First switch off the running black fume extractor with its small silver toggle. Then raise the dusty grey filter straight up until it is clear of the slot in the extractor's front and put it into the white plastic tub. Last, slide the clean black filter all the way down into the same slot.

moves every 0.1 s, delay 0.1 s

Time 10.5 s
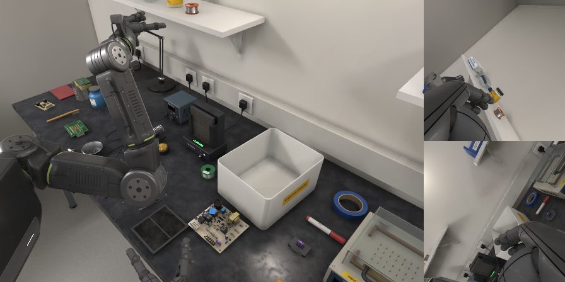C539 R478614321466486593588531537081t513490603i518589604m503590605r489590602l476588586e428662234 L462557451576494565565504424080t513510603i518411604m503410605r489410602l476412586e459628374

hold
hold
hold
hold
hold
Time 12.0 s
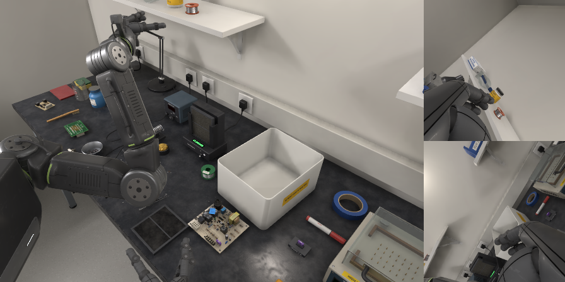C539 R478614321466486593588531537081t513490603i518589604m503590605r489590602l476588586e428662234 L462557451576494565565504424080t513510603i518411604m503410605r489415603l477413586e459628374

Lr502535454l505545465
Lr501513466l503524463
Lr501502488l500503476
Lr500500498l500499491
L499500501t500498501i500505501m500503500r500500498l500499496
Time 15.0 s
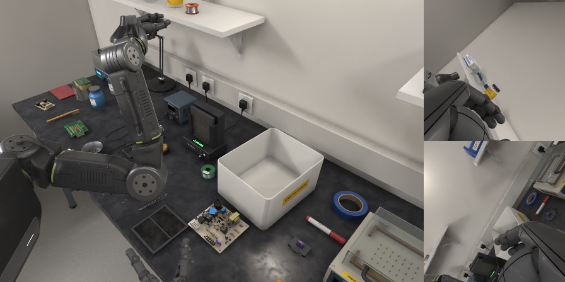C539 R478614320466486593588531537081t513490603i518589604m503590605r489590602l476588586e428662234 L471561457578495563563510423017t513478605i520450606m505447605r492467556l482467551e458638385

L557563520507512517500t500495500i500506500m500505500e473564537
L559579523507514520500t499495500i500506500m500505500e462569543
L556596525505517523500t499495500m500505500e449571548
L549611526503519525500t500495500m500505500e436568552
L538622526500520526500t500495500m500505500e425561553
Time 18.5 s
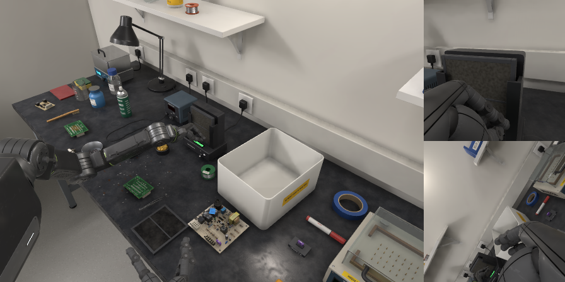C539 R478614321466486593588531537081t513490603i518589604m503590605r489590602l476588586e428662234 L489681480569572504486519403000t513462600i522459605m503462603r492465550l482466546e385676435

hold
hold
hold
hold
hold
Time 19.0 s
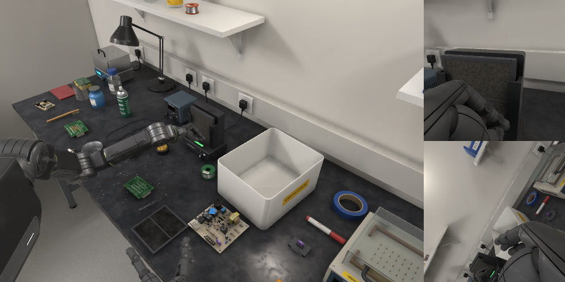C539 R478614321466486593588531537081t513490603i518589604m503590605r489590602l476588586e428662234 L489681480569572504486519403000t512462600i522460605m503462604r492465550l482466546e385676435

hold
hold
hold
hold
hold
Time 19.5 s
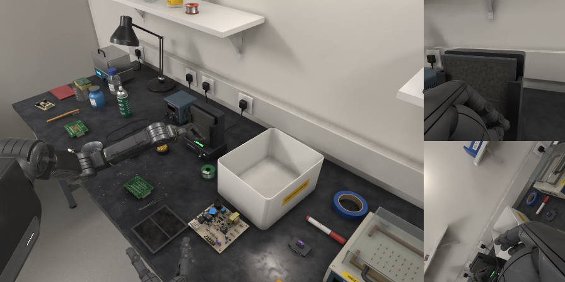C539 R478614321466486593588531537081t513490603i518589604m503590605r489590602l476588586e428662234 L489681480569572504486519403000t512462600i522460605m503462604r492465550l482466546e385676435

hold
hold
hold
L497511497
L496523495
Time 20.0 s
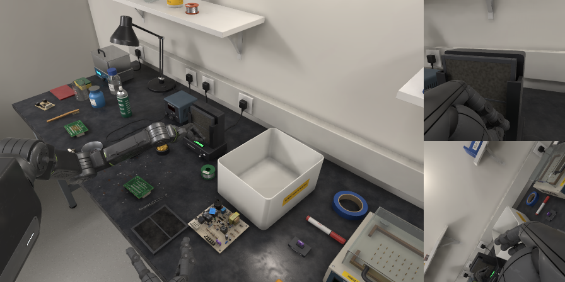C539 R478614321466486593588531537081t513490603i518589604m503590605r489590602l476588586e428662234 L489681480570572504486519403000t512462600i522460605m503461604r492465550l482466546e385676435

L495534495
L496537495
L497533498e498509489
L499527499e500506493
L500521500
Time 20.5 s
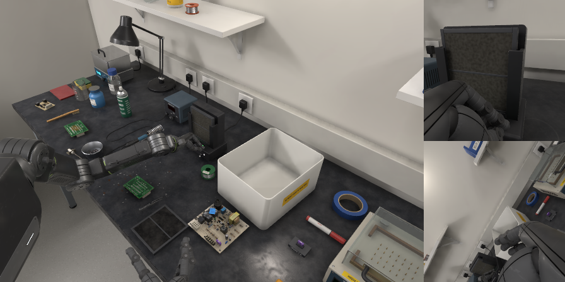C539 R478614321466486593588531537081t513490603i518589604m503590605r489590602l476588586e428662234 L488693479570572504486519403000t512462600i522460605m503461604r492465550l482466546e384680430

L500517500
L499514499i500499500m500499501
L499515499i500501500
Lt499498500i499503499m500504498r500500501
R500500500 L501509498t501497500m501505498r500501502l500500501
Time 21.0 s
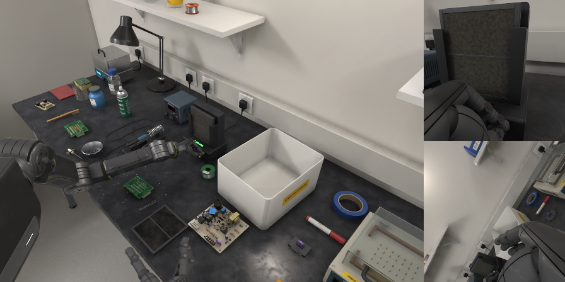C539 R478614321466486593588531537081t513490603i518589604m503590605r489590602l476588586e428662234 L488700480570571504486519403000t511464601i521461605m503456606r492465550l482466546e384681428

Lt502495500i499500500m501504498
Lt502495499i499500500m501504498
Lt502494499i498501500m501505498
L502503498t502493498i498503498m501506497
Lt502492498i498504498m501507497
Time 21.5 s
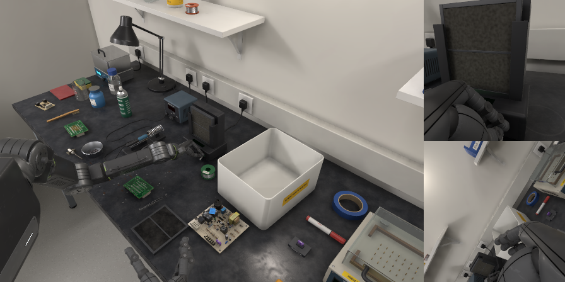C539 R478614321466486593588531537081t513490603i518589604m503590605r489590602l476588586e428662234 L488701480570572504486519403000t511461601i521460605m503457605r492466552l482466547e384682428

L502503498t502492497m500508497r500500499
Lt502491496i498505498
Lt502491495m499508496
Lt502490495i498506498m500509496r500499499l501500499
Lt503490495
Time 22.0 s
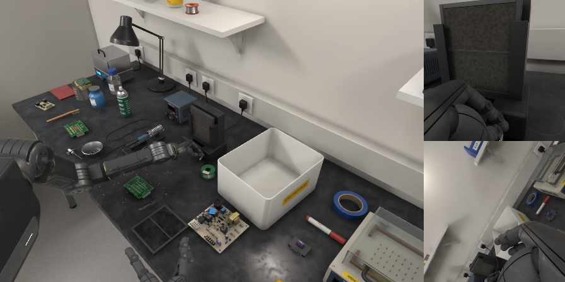C539 R478614321466486593588531537081t513490603i518589604m503590605r489590602l476588586e428662234 L488701479570572504486519403000t511459601i520460605m502457605r492466552l482466547e384682428

L502503498t502492496i498508497
Lt501500500i499504498m503505498r500500498l500500498
Lt501503501i499503499m503504499l500500499
Lr499500500
Lt500502501r500500502l500500502
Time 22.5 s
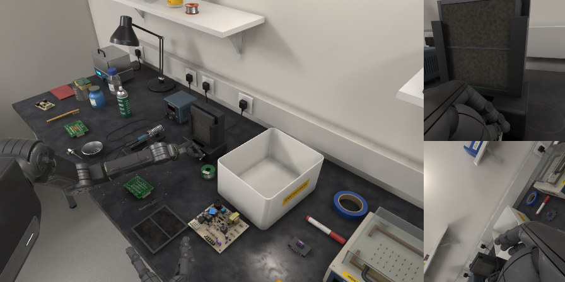C539 R478614321466486593588531537081t513490603i518589604m503590605r489590602l476588586e428662234 L488702480569572504486519403000t513457600i521462604m504457606r492465550l482466545e384682428

hold
Lt500500501i497504498m500505497r500500502l500501502
hold
hold
L501498498t500501501r500500501
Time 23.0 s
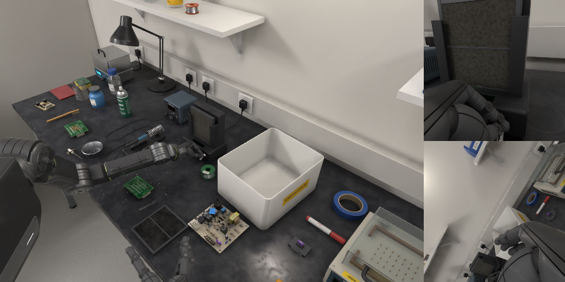C539 R478614321466486593588531537081t513490603i518589604m503590605r489590602l476588586e428662234 L488702479569572504486519403000t513457601i521461605m505457606r492466552l482467547e384682428

hold
hold
L501498498500500500500
hold
hold
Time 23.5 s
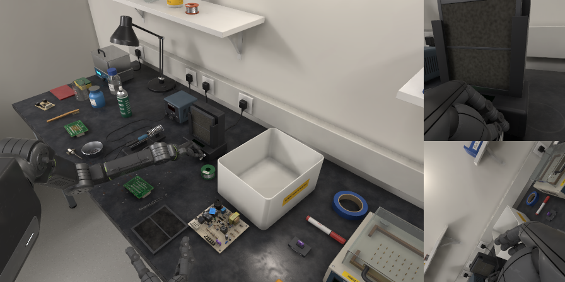C539 R478614321466486593588531537081t513490603i518589604m503590605r489590602l476588586e428662234 L488702479569572504486519403000t513457601i521460605m505457606r492466553l482467548e384682428

hold
hold
hold
hold
hold
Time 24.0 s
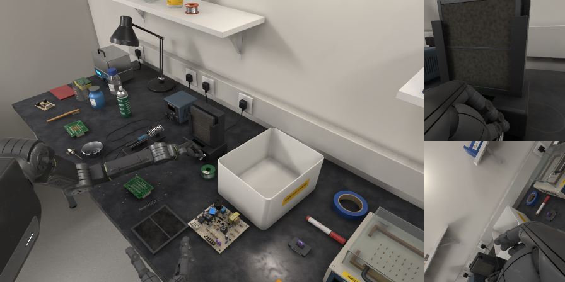C539 R478614321466486593588531537081t513490603i518589604m503590605r489590602l476588586e428662234 L488702479569572504486519403000t513457601i521460605m505457606r492466553l482467548e384682428

hold
L499487496
L496474496t500502501
L491458500505502501500t500510503i500496501m501497499l501500501
L485451506510505503500t500525504i502481503m501482501r500500501e483481524
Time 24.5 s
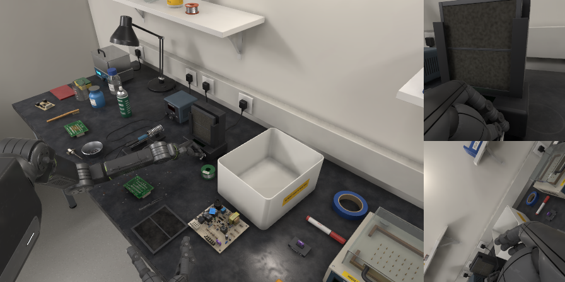C539 R479614321466487593588531537081t513490603i518589604m503590605r489590602l476588586e428662234 L488700479569572504486518403000t513458601i520461604m505457606r492466553l482467548e383682428

L482455516515507505500t500535503i501465502m501472500r500501502l500500501e479475529
L482464523518509506500t500533502i500474501m500477500r500500502l500500502
L483470528520510507500i499482498m500483499
L485473529521510508500i498493498r500500501
L489473527521510508500t500503500i499496499
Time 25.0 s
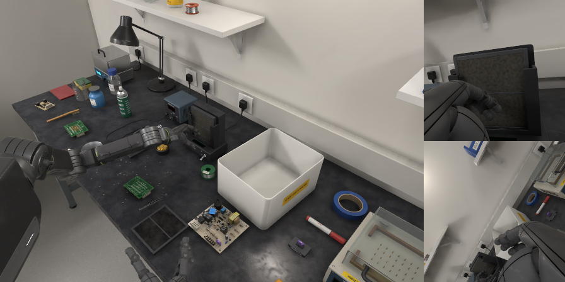C539 R478614321466486593588531537081t513490603i518589604m503590605r489590602l476588586e428662234 L481683487564575513474538411051t513493604i521429606m506429606r492466555l482467550e374670440

L494472525521509508500
L502471521521509509500
L511469519522509509500
L521468514521508510500
L528467511520507510500e523465523
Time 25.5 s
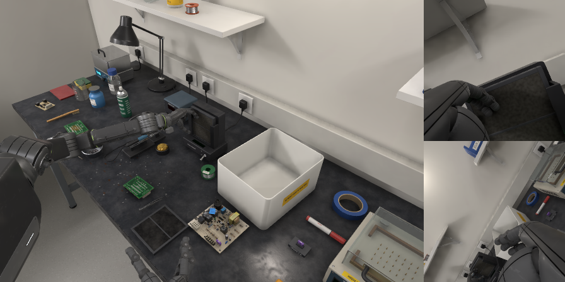C539 R478614321466486593588531537081t513490603i518589604m503590605r489590602l476588586e428662234 L480672497558577527458556429056t513495605i520426605m506426605r492466555l482467550e372661448

L528470507517506508500m500498500e524467520
L523476505514505506500
L513485503508503504500m500497500
L506492501504501502500
Lm500499500
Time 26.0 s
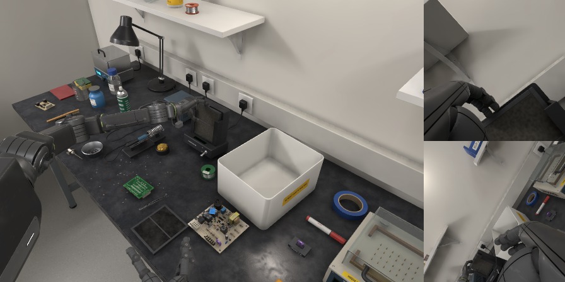C539 R478614321466486593588531537081t513490603i518589604m503590605r489590602l476588586e428662234 L490662501552575540446565447055t513495605i520427606m505427605r492466555l482467550e380649455

hold
hold
hold
hold
hold
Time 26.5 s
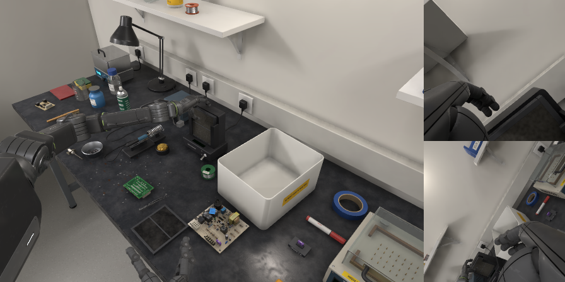C539 R478614321466486593588531537081t513490603i518589604m503590605r489590602l476588586e428662234 L491661501552575541446565447056t513495605i520427606m505426605r492466555l482467550e381648455

hold
hold
hold
hold
hold
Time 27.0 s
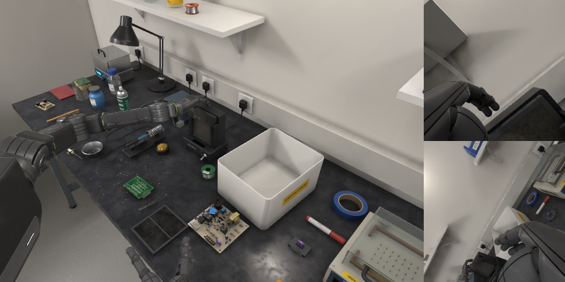C539 R478614321466486593588531537081t513490603i518589604m503590605r489590602l476588586e428662234 L491661501552575541446565447056t513495605i520427606m505426605r492466555l482467550e381648455

hold
hold
hold
hold
hold
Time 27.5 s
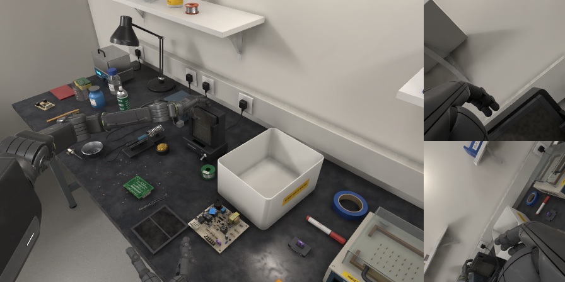C539 R478614321466486593588531537081t513490603i518589604m503590605r489590602l476588586e428662234 L491661501552575541446565447056t513495605i520427606m505426605r492466555l482467550e381648455

hold
hold
hold
hold
hold
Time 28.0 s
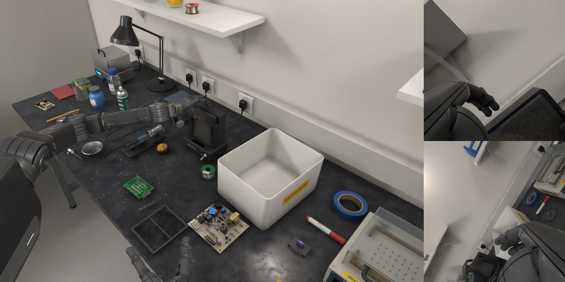C539 R478614321466486593588531537081t513490603i518589604m503590605r489590602l476588586e428662234 L491661501552575541446565447056t513495605i520427606m505426605r492466555l482467550e381648455

hold
hold
hold
L504502503498500502500
L510505508496499504500
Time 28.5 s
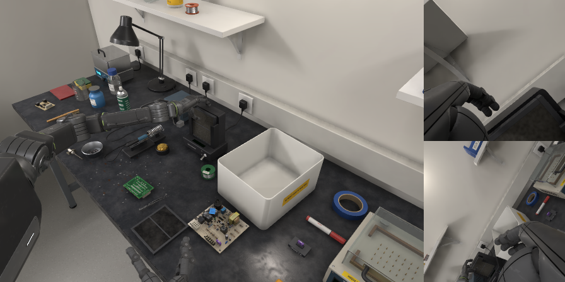C539 R478614321466486593588531537081t513490603i518589604m503590605r489590602l476588586e428662234 L491661501552575541446565447056t513495605i520427606m505426605r492466555l482467550e381648455

L512505511
L511503511
L508501509
L505498507
L503497505t500497500
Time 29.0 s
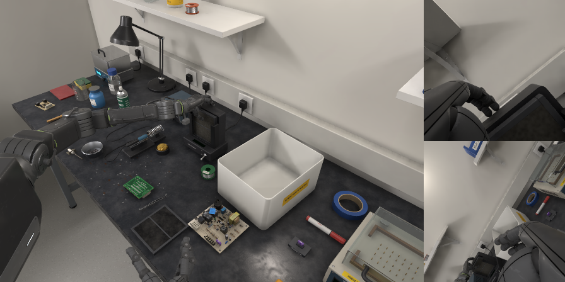C539 R478614321466486593588531537081t513490603i518589604m503590605r489590602l476588586e428662234 L495663505549579538444562445058t513497604i520427606m505426605r492466555l482467550e387643457

L502494503
L501490502t500496500
L500485501500500500500t500495501
L500481500499500501500t500494501
L501480499497500503500t500493501
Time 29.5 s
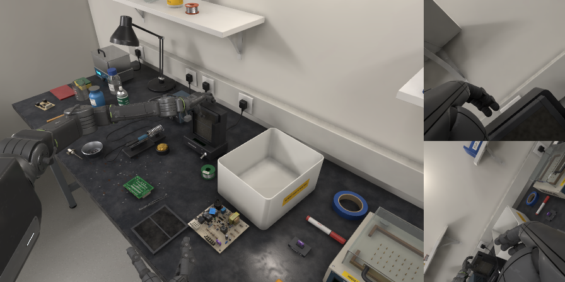C539 R478614321466486593588531537081t513490603i518589604m503590605r489590602l476588586e428662234 L496660506548579538444561444059t513498604i520427606m505426605r492466555l482467550e388640458

L503482500493501507500t499493500
L503486502489500511500t500493500
L502490505487499513500t500493500
L500493506486499515500t501494500
L501498505485500516500
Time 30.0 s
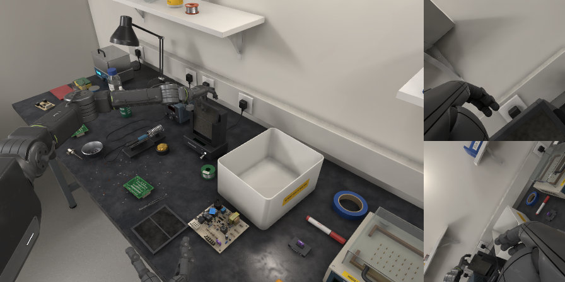C539 R478614321466486593588531537081t513490603i518589604m503590605r489590602l476588586e428662234 L497655507539587529438549438056t512495605i520427606m505426605r492466555l482467550e392628460

L504501502484501516500
L506503500484502516500
L506503499485502515500
L504501498490502510500t499497500
hold
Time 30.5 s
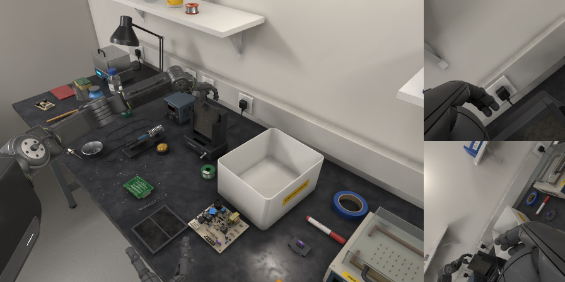C539 R478614321466486593588531537081t513490603i518589604m503590605r489590602l476588586e428662234 L497657509516598506430516430054t512494605i520427606m505426605r492466556l482467550e410634455

L500499499499500502500
Lt501498500i500502500m500503500
Lt501499500i500504500m500505500
L500499499t501500500i500504500m500505500
Li500504500m500505500
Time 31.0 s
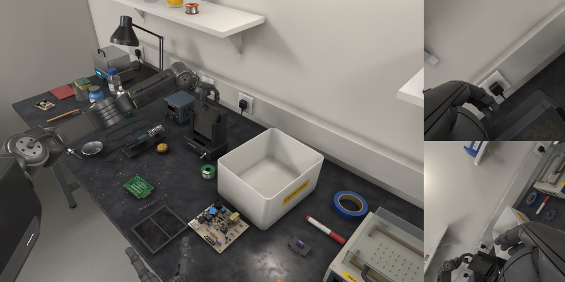C539 R478614321466486593588531537081t513490603i518589604m503590605r489590602l476588586e428662234 L498657508513599504429512430054t511496604i520429606m505429605r492466555l482467550e412633455

Lt502499500i500505500m500505500
Li500505500m500505500
Li500505500m500505500
Lt502497501i500505500m500505500
Li500506500m500505500
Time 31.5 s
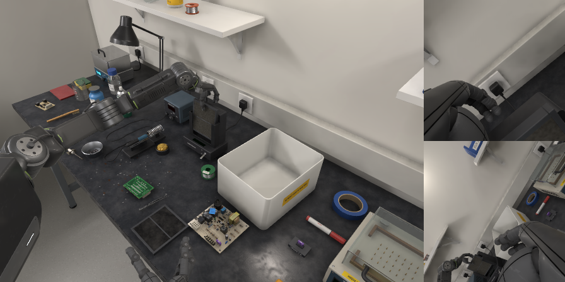C539 R478614321466486593588531537081t513490603i518589604m503590605r489590602l476588586e428662234 L498657508513599504429512430050t511499604i520435606m505436605r492466555l482467550e412633455

Lt501497501i500506500m500505500
Lt502498501i500506500m500505500
Lt502499500i500506500m500505500
Lt502499500i500506500m500505500
Lt502499500i500506500m500505500
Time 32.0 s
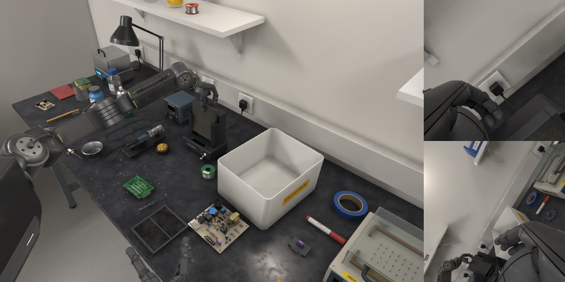C539 R478614321466486593588531537081t513490603i518589604m503590605r489590602l476588586e428662234 L498657508513599504429512430046t511503604i520445606m505444605r492466556l482467550e412633455

Li500506500m500505500
Li500506500m500506500
Li500506500m500506500
Li500507500m500506500
Lm500506500
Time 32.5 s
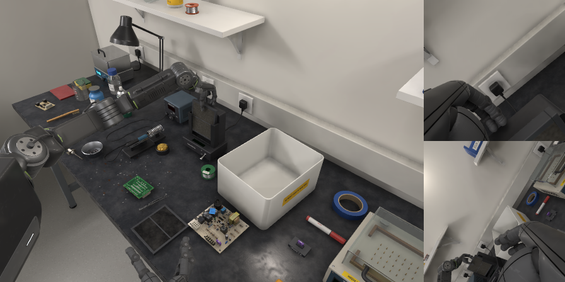C539 R478614321466486593588531537081t513490603i518589604m503590605r489590602l476588586e428662234 L498657508513599504429512430038t511503604i520453606m505451606r492466555l482467550e412633455

Lt501497501i499502499m500501499
Lt501491501i499503498m500502498r500500499l500500499
Lt502483501i498505497m499504497r500500497l500500498
Lt502474500i498507496m499508496l501500498
Lt502477500i499504497l501500498
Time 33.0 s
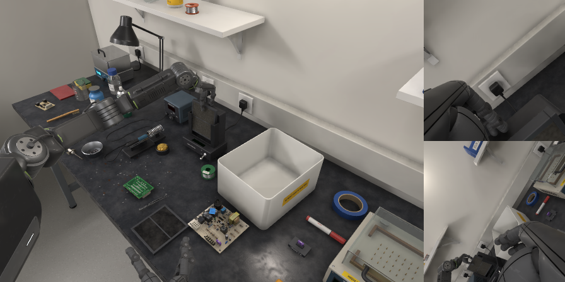C539 R478614321466486593588531537081t513490603i518589604m503590605r489590602l476588586e428662234 L498657508513599504429512430024t511497605i518464603m505458603r492466554l482467549e412633455

Lt503478497i499505497m499509497r500500498l501500498
Lt503479495i498505497m499509498r500500498
Lt503479495r500500498l500500498
Lt503479495i498506496r500500498l500500498
L499498499i497506497r500500498
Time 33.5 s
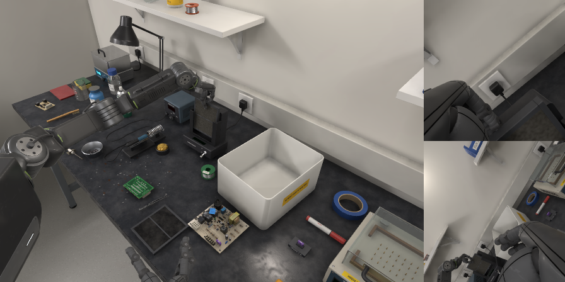C539 R478614321466486593588531537081t513490603i518589604m503590605r489590602l476588586e428662234 L498657508513599504429512430006t511486604i518466602m504467602r492466551l483467546e412633455

L497498497m499505498r500500498l500500498
L496497494t503481496m499505497r500499498l500499498
L494496492
L493495491
L492494491t505480496m499506496r499499499l500499499
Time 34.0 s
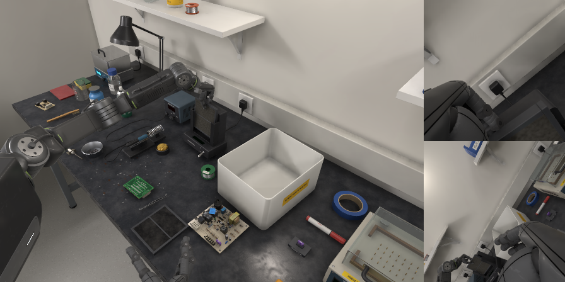C539 R478614321466486593588531537081t513490603i518589604m503590605r489590602l476588586e428662234 L497657507513599504429512430006t510486604i518467602m504467602r492465548l482466543e409633456

L493494492
L495495494
hold
hold
hold
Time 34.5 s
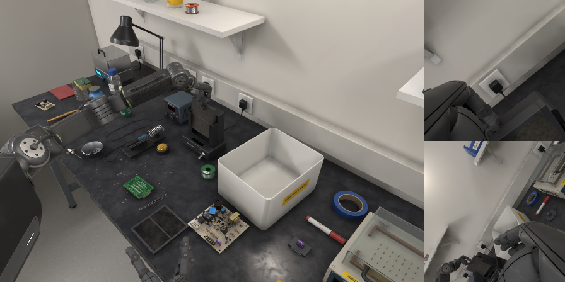C539 R478614321466486593588531537081t513490603i518589604m503590605r489590602l476588586e428662234 L495656505513599504429512430006t511486604i518467602m504467602r491465547l482465543e406632457

Lt505480496m499506495r500499499
hold
L500492498
L500485498
L499473497501500498500
